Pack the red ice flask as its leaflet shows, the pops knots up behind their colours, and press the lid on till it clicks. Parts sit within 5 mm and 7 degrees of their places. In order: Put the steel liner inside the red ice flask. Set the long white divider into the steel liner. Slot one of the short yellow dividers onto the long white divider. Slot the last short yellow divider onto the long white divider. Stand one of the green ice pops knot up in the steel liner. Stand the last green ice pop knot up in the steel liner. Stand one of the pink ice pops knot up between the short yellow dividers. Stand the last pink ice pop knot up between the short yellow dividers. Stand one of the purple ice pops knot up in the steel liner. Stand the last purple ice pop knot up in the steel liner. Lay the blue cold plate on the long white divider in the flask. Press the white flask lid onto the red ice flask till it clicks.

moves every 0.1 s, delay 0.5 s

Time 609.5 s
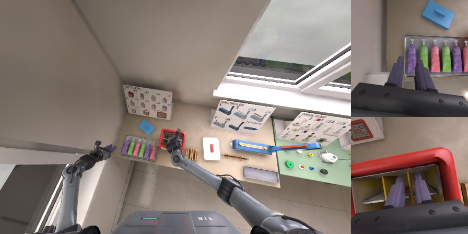C569 R502731297508589545599500484026e562651221 L384727277518585550594500467026e403640181 E500569

R501480500e506500500 L527527508503495499500e504503502
R501476500 L531533511505494499500e505504506
R501470500 L534536511505493499500e505506510
R502469500 L532533511504493499500e506507514
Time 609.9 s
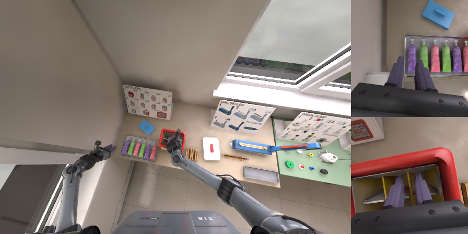C569 R502730297508589545599500484026e562651221 L385729278517585551595500468026e403640181 E500569

R508478498501500500500 L525525508503495500500e505505513
R518489496502500500500 L516516505503497500500e502503510
R532495491503500499500 L508509501e499501506
R544496488504500499500 L503504500500499500500e497500503
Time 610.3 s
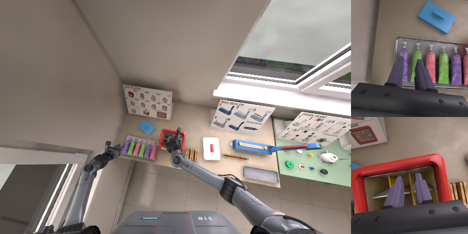C569 R502719297507589545599500484026e566651223 L398742282514581557597500476026e405642184 E500569

R551498486505500499500
R552500485505500499500
R552503485505500499500
R551507486505500499500
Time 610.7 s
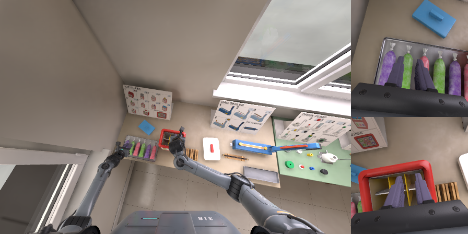C569 R510712294508588547599500484026e577650223 L406750285512579560598500481026e406643188 E500569

R551511487505501499500
R551513486505500499500
R549513486505500499500
R546512487505500499500
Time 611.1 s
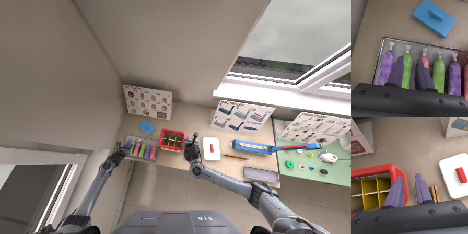C569 R533712288509584554599500484026e597645214 L406750285511579560598500481026e405643189 E500569

R535509491504500499500
R522506494502500500500
R511504497501500500500
R505502499
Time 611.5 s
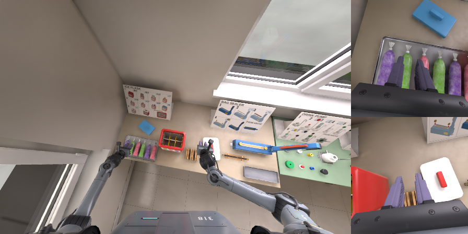C569 R555717282510579560599500483026e614636205 L406750285512579560598500481026e405643189 E500569

hold
R500500500
hold
hold
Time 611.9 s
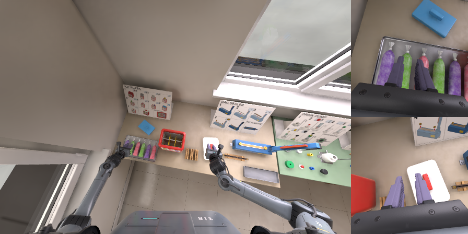C569 R566720279510577563599500484026e620630203 L406750285511579560598500481026e405643189 E500569

L501506507e499501511
L502513514e498503523
L503517520e498504532
L503519521e500504537
L502517520e503503536
L502515517e506502533
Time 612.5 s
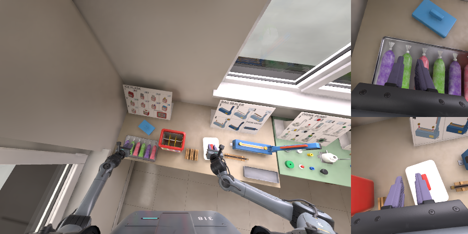C569 R567720279511577563599500484026e620630203 L406751285511579560598500481026e405643191 E500569

L502513514e507501529
L502511511e507501526
L501509510e507500523
L500507508e507500519
